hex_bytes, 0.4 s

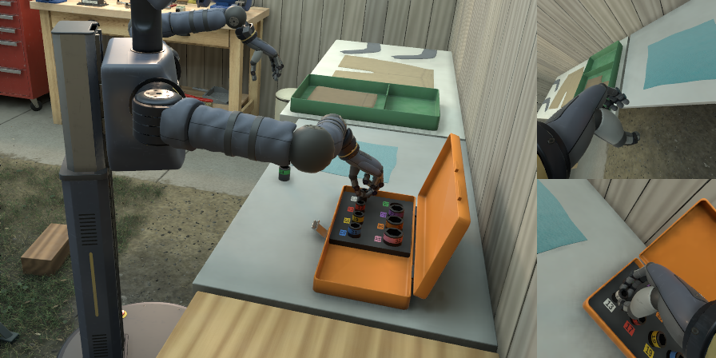R 292 678 1341, 4 100 5, 100 -4 8, 12, tips 15 33 124, 24 64 125, 6 57 124, -11 43 56, -22 42 51. L 15 521 1862, 0 100 0, -97 0 -24, 60, tips 15 -9 124, 21 -84 126, 4 -85 125, -12 -85 122, -28 -87 109. Base. Camera 726, 2 44 90, 100 -5 0

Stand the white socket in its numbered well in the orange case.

802800827800800800FFC7F87C981580B82D8108008008008008008008008008008008008008008008005F7800800800800800800800800800800800800800800800800800800
